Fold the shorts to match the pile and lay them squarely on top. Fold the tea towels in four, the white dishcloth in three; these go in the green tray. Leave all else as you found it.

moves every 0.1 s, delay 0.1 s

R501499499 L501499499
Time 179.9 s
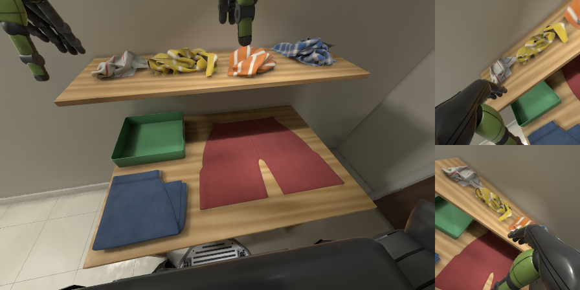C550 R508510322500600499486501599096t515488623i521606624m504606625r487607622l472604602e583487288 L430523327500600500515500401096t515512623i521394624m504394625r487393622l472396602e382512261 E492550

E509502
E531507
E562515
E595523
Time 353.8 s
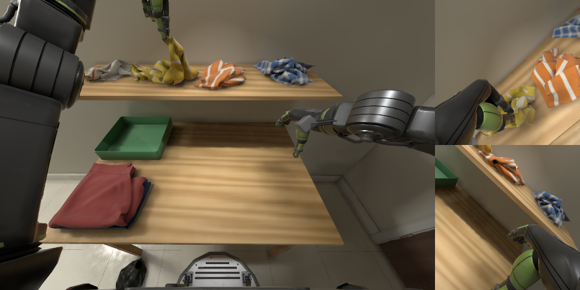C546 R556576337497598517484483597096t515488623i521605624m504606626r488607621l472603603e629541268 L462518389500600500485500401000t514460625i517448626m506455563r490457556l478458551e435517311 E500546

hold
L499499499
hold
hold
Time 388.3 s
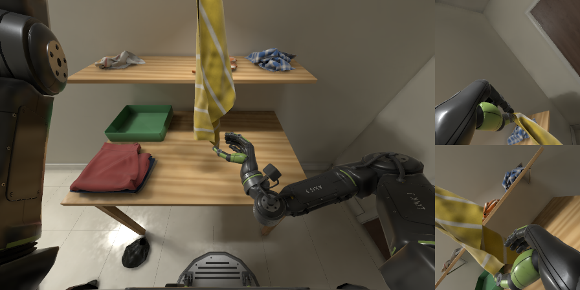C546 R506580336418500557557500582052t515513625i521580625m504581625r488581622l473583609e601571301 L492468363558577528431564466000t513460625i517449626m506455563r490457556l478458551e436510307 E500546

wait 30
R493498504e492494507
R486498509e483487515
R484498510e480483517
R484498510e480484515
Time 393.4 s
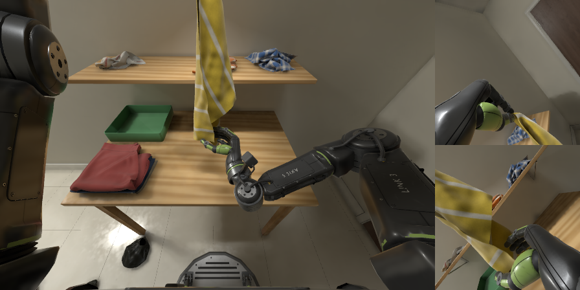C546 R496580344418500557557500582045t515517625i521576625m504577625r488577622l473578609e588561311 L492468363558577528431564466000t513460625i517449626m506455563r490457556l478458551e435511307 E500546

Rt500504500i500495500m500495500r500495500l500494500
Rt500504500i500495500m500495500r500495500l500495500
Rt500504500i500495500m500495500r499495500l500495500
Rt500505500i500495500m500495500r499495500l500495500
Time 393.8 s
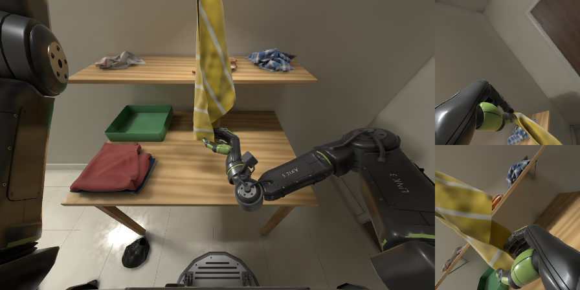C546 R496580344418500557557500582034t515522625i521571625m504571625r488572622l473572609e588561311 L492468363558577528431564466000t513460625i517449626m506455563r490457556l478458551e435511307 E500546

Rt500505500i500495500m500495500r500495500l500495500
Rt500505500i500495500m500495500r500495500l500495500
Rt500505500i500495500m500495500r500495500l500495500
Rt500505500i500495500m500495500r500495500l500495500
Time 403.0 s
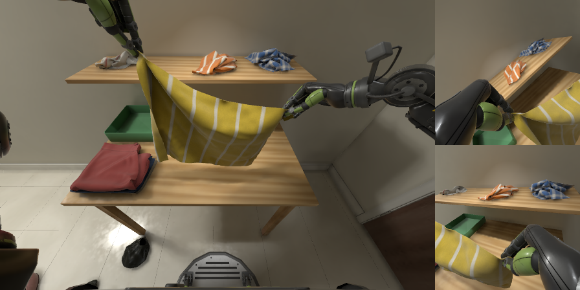C546 R554557347435576501493493599000t510543624i518551626m504554627r487547622l473549609e630551266 L456520346518596520474524407000t513459625i517449626m506455563r490457556l478458551e394538298 E500546

R505487492502500487500 L491520492496493500500
R504488492501500488500 L492519492496494500500
R504488492501500488500 L493518492496494500500
R504488492502500488500 L493518492496494500500
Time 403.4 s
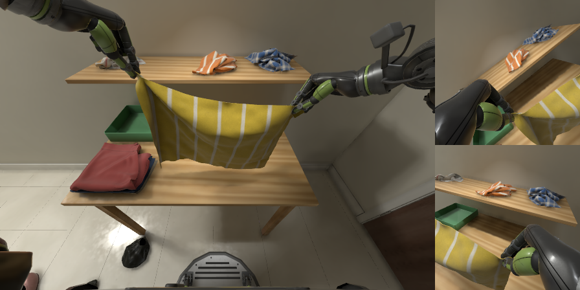C546 R557553344450587503492492599000t510543624i518551626m504554627r487547622l473549609e629548269 L452529343516597516484519403000t513459625i517449626m506455563r490457556l478458551e389541295 E500546

R503489492502500489500 L494518492496494500500e491504491
R502489491501500490500 L495517493496494500500e490500489
R501489491501500489500 L495516493496494500500e491500490
R500489491501500489500 L495516493497495500500
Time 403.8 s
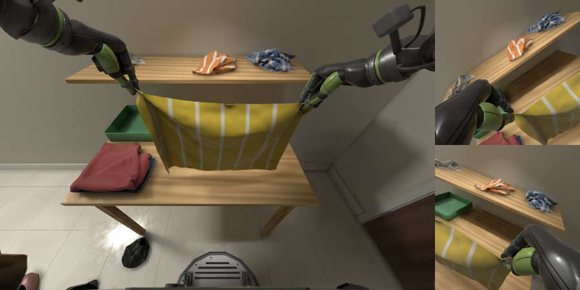C546 R559548341465594505491491599000t510543624i518551626m504554627r487547622l473549609e628544272 L450537340515598512493513401000t513459625i517449626m506455563r490457556l478458551e385542290 E500546

R499490491501500490500 L496516493497495500500
R499491491501500491500 L497516493497495500500
R499493493501500493500 L498510495498496500500
hold
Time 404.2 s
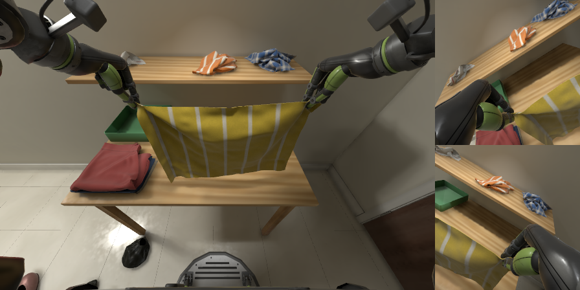C546 R559545338478597507490491599000t510543624i518551626m504554627r487547622l473549609e626541275 L449544337514599509500509400000t513459625i517449626m506455563r490457556l478458551e383544288 E500546

hold
L500499499
hold
hold
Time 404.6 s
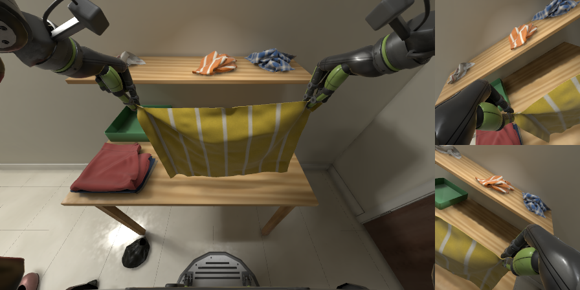C546 R559545338478597506490491599000t510543624i518551626m504554627r487547622l473549609e626541275 L449544337514599509500509400000t513459625i517449626m506455563r490457556l478458551e383545288 E500546

hold
hold
hold
hold
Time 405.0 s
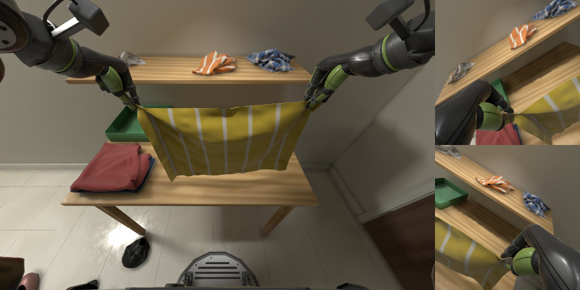C546 R559545338478597506490491599000t510543624i518551626m504554627r487547622l473549609e626541275 L449544337514599509500509400000t513459625i517449626m506455563r490457556l478458551e383545288 E500546

hold
hold
hold
hold
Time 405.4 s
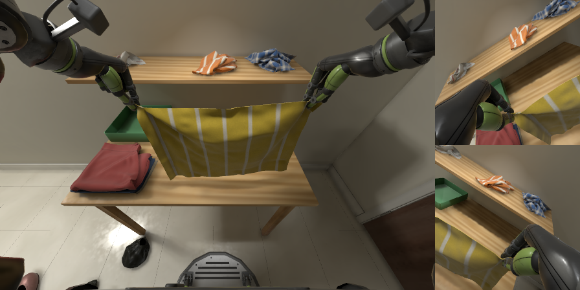C546 R559545338478597506490491599000t510543624i518551626m504554627r487547622l473549609e626541275 L449544337514599509500509400000t513459625i517449626m506455563r490457556l478458551e383545288 E500546

hold
hold
hold
B499500500
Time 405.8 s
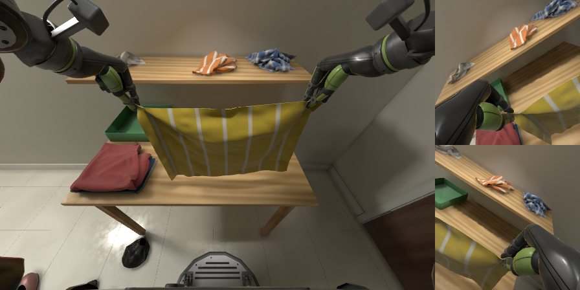C546 R559545338478597506490491599000t510543624i518551626m504554627r487547622l473549609e626541275 L449544337514599509500509400000t513459625i517449626m506455563r490457556l478458551e383545288 E500546

B492497500
B479493500
B465488500
B456485501
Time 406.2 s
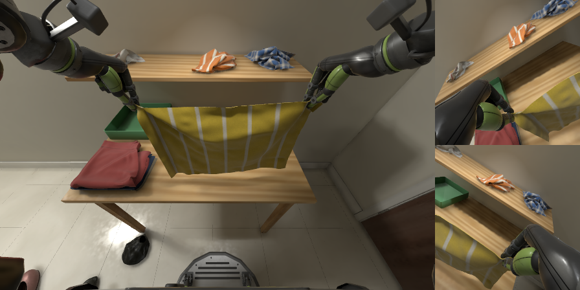C546 R559545336479598506489492599000t510543624i518551626m504554627r487547622l473549609e627541271 L449545336515599508500508400000t513459625i517449626m506455563r490457556l478458551e384544285 E500546

B455485501
B461488500
B474492500
hold
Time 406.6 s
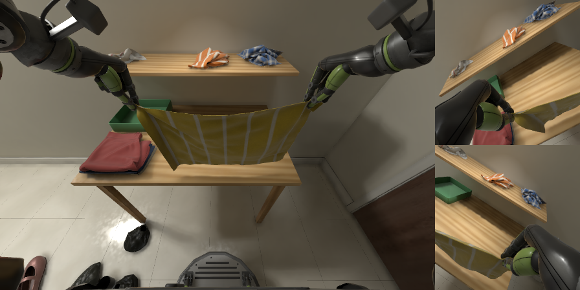C545 R559545338478597507490490599000t510543624i518551626m504554627r487547622l473549609e625541278 L449544338514599510500510401000t513459625i517449626m506455563r490457556l478458551e382545292 E500546

hold
hold
hold
hold
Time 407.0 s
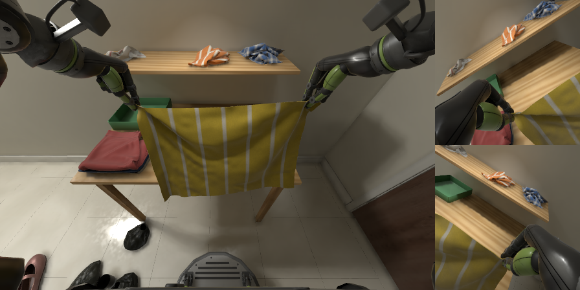C546 R559546338478597506490492599000t510543624i518551626m504554627r487547622l473549609e627541273 L449545337514599508500509400000t513459625i517449626m506455563r490457556l478458551e384544287 E500546

hold
R501498497
hold
hold
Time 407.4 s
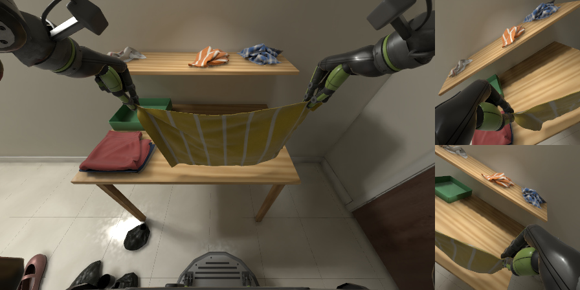C546 R559545338478597507490491599000t510543624i518551626m504554627r487547622l473549609e626541275 L449544338514599509500509400000t513459625i517449626m506455563r490457556l478458551e383545289 E500546

hold
hold
hold
R501508495500501500500 L501508495
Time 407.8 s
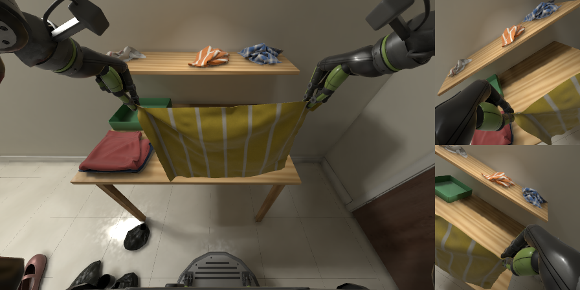C546 R559545338478597506490491599000t510543624i518551626m504554627r487547622l473549609e626541275 L449544337514599509500509400000t513459625i517449626m506455563r490457556l478458551e383545288 E500546

R502517494500502499500 L501518494499500499500
R502521494499502499500 L501521494
R501521493499502499500 L502521494
R501521493499503499500 L501522493499500499500
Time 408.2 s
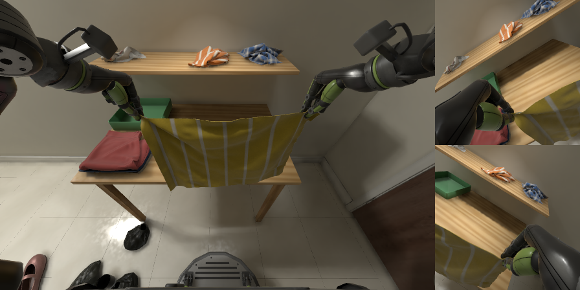C546 R560554335480598506492492599000t510543624i518551626m504554627r487547622l473549609e628544271 L450554335515599508500508400000t513459625i517449626m506455563r490457556l478458551e381549285 E500546

R502521494 L501522493
R501523494499502500500 L501523494
R501523494499503499500 L502523495499500500500
R501523495499503499500 L501524496498500499500
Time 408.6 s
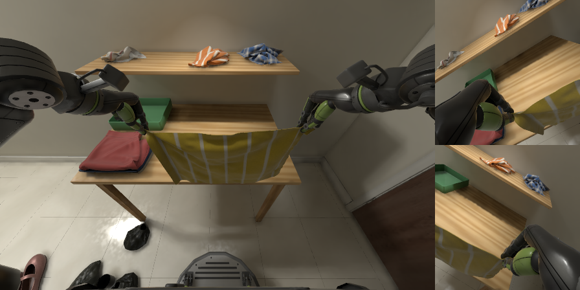C546 R560564333481598506496494600000t510543624i518551626m504554627r487547622l473549609e630547267 L450564333516599507500507400000t513459625i517449626m506455563r490457556l478458551e378553282 E500546

R501525497499502499500 L501525496
R501525497500502499500 L500526496
R500526497499502499500 L500527498499501499500
R500527499 L500527499
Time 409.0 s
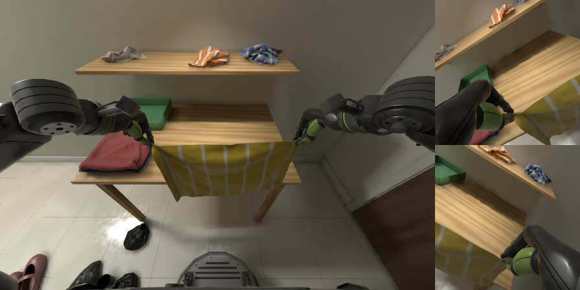C546 R561576332483598505500495600000t510543624i518551626m504553627r487547622l473549609e631550264 L451576332517598505500505400000t513459625i517449626m506455563r490457556l478458551e376558277 E500546

R500529500499501500500 L500528499499500500500
R500530500 L500530499
R500530499499500500500 L500531499499499500500
R500531499499500500500 L499532499
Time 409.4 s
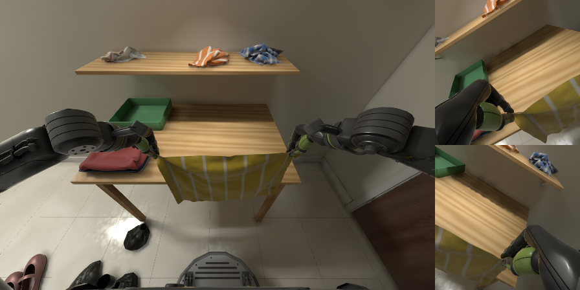C546 R561590332483598503500497600000t510543624i518551626m504553627r487547622l473549609e632553262 L451590332517599503500503400000t513459625i517449626m506455563r490457556l478458551e375563273 E500546

R500532499499500500500 L500531499499500499500e498507492
R500532499499500500500 L500532499e499506493
R500532500499500500500 L499531499499500500500
R500532500499500500500 L499531499
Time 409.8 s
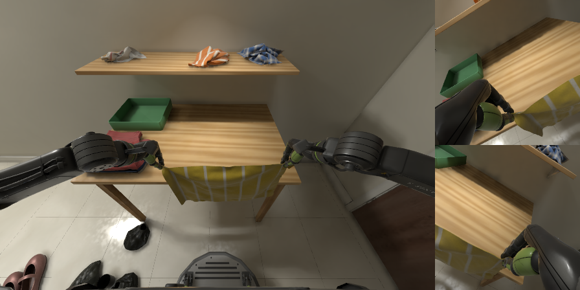C546 R561605332483598501500499600000t510543624i518551626m504553627r487547622l473549609e632557262 L451605332517598501500501400000t513459625i517449626m506455563r490457556l478458551e374567270 E500546

R500531500499501500500 L500531500499500500500
R500530504e497505507 L500531504
R499531508e497507509 L500531508
R500530515 L500530514
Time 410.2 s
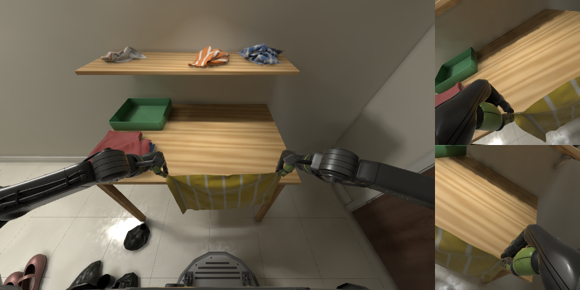C546 R561619334483598500500500600000t510543624i518551626m504553627r487547622l473549609e631560265 L451619334517599500500500400000t512459625i517449626m506455563r490457556l478458551e375572270 E500546

R500530520 L500530520
R500525524 L500525524
R500520525 L500520525
R500514525 L500514525
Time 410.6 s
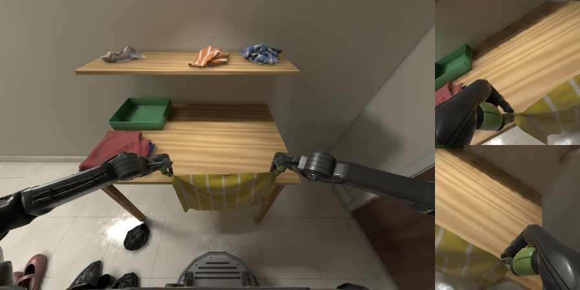C546 R561631344483598500500500600000t510543624i518551626m504553627r487547622l473549609e627566272 L451631344517599500499500400000t512459625i517449626m506455563r490457556l478458551e380578274 E500546

R499508526 L500509526
R500505528 L499506528e511503516
R500504529 L500505529
R500504530 L500504530
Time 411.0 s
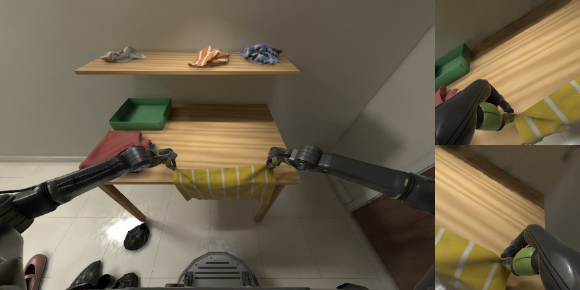C546 R561635357483598500500500600000t510543624i518551626m504553627r487547622l473549609e622569279 L451635357517599500499500400000t512459625i517449626m506455563r490457556l478458551e385581281 E500546

R499503530 L500503530
R500502529 L499502530
R500501529 L500501529
R500500527 L500500527
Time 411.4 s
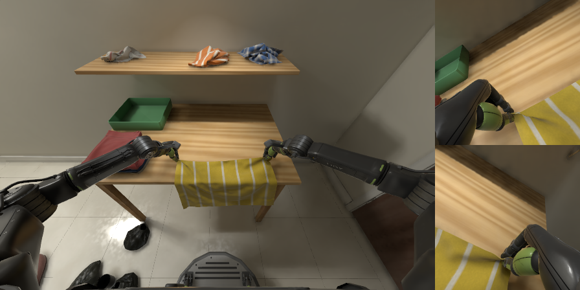C546 R561637370482598500500500600000t510543624i518551626m504553627r487547622l473549609e616571287 L451637370517599499499500400000t512459625i517449626m506455563r490457556l478458551e391582288 E500546

R500500525 L500500525
R500500524 L500500524
R499500524 L499501524
R499500524 L500500524
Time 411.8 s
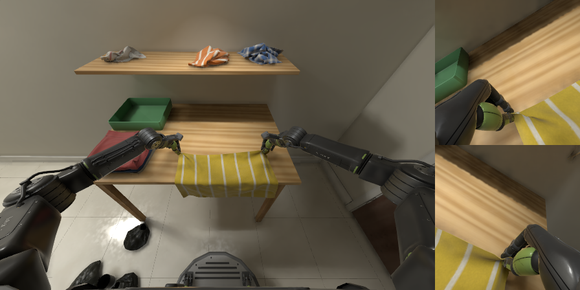C546 R561638382483598500500500600000t510543624i518551626m504553627r487547622l473549609e609572294 L451638382517599499499500400000t512459625i517449626m506455563r490457556l478458551e398583294 E500546

R500499523 L500500523e516496515
R500499522 L500500522
R500499522 L500499522
R500499522 L500499522
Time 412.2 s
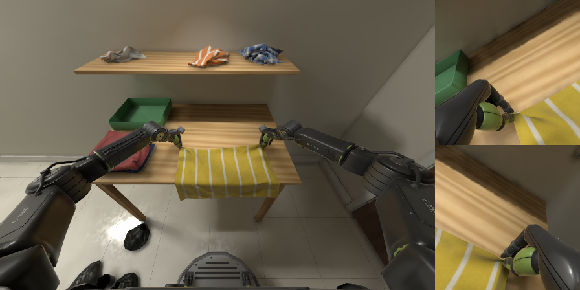C546 R561638392482598500500500600000t510543624i518551626m504553627r487547622l473549609e601572300 L451638392517599499499499400000t512459625i517449626m506455563r490457556l478458551e406581300 E500546

R499498520 L500499520
R499498511 L500498511
hold
L499498499501499500500
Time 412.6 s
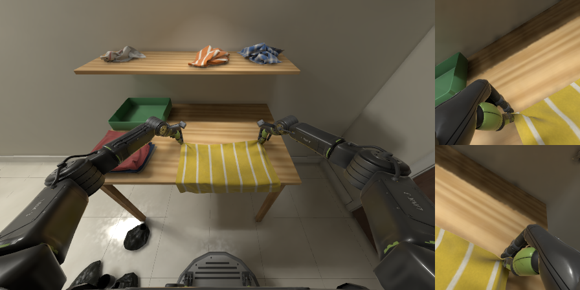C546 R561638397482598500500500600000t510543624i518551626m504553627r487547622l473549609e596572304 L451638397517599499499500400000t512459625i517449626m506455563r490457556l478458551e411581303 E500546

hold
hold
hold
hold
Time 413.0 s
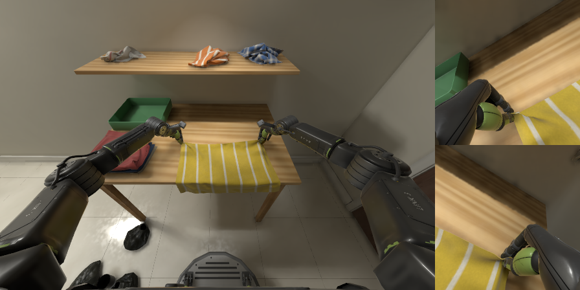C546 R561638398483598500500500600000t510543624i518551626m504553627r487547622l473549609e596572304 L451638398517599500500500400000t512459625i517449626m506455563r490457556l478458551e411581304 E500546

L501499499
hold
L501499499
hold
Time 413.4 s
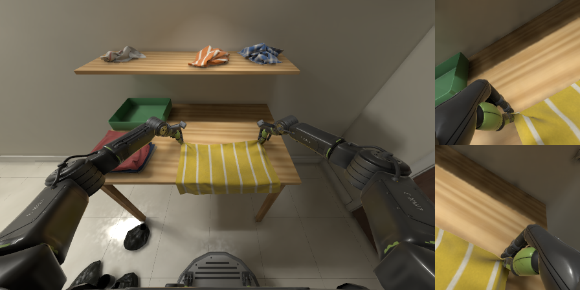C546 R561638398483598500500500600000t510543624i518551626m504553627r487547622l473549609e596572304 L451638398517599500500500400000t512459625i517449626m506455563r490457556l478458551e411581304 E500546

hold
hold
hold
hold
